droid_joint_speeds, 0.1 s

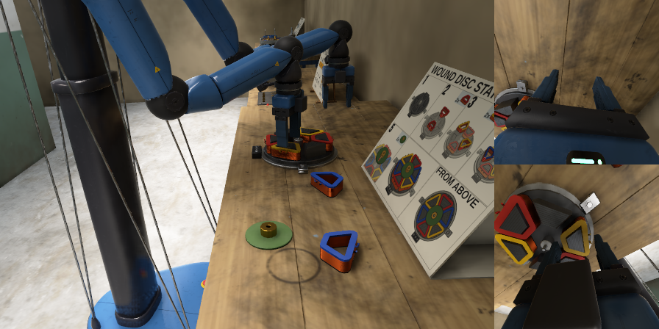R joints -41 13 94 0 -107 60, 407 67 75, 0 0 -100, -34 -94 0, 66. L joints 18 21 85 0 -106 -99, 536 364 88, 0 0 -100, 99 16 0, 66. Torso joints 740. Base. Camera 506 -865 420, -21 89 -41, 98 20 -6

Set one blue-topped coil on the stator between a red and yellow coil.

[0.39, -0.15, 0.31, -0.01, -0.12, -0.93, 0.17, 0.00, 0.00, 0.01, 0.00, 0.00, 0.00, 0.30, 0.000, 0.000, 0.000, 0.00]
